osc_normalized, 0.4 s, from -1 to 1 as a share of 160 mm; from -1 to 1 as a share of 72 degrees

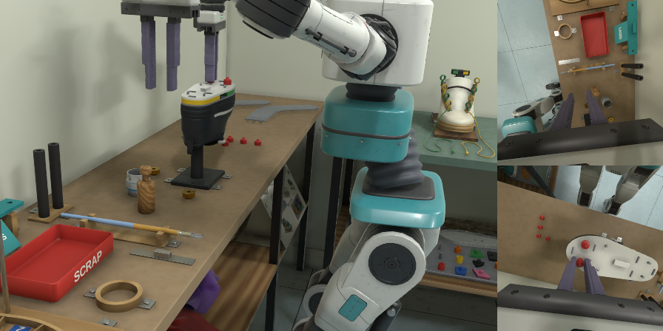R 454 -78 236, 0 0 -100, -12 99 0, 20. L 396 363 296, 0 0 -100, 100 0 0, 30. Base. Camera -19 1282 485, 24 -91 -32, -96 -27 4

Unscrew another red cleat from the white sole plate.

[0.000, 0.004, -0.006, -0.001, 0.001, 0.186, 0.46, 0.000, 0.000, 0.000, 0.000, 0.000, 0.000, 0.53, 0.000, 0.000, 0.000]
